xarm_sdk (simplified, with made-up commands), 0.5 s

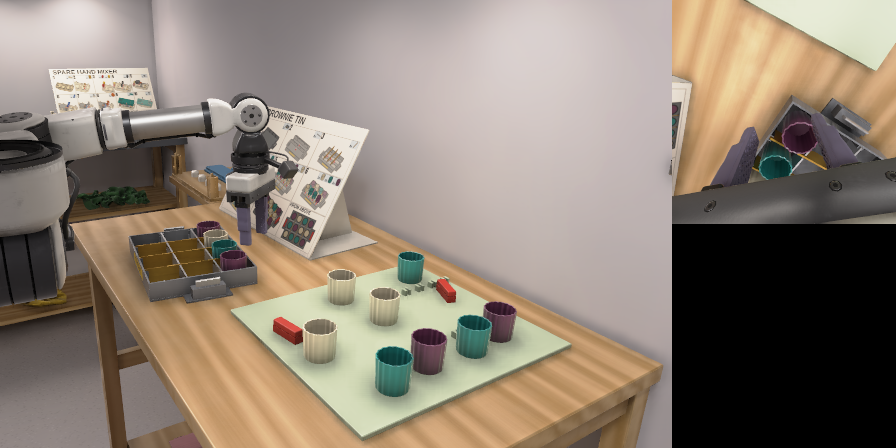R 655 284 98, 2 -1 -100, -78 -63 0, 58. Base. Camera 218 -647 467, 53 79 -32, 84 -55 3
arm.set_servo_cartesian([655.2, 284.2, 97.8, -179.7, -1.3, -51.0])
arm.set_gripper_position(452)
base.move(0.0, 0.0, 0.0)

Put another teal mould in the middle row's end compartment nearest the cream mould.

arm.set_servo_cartesian([765.8, 214.1, 102.6, -179.3, -6.1, -46.4])
arm.set_gripper_position(475)
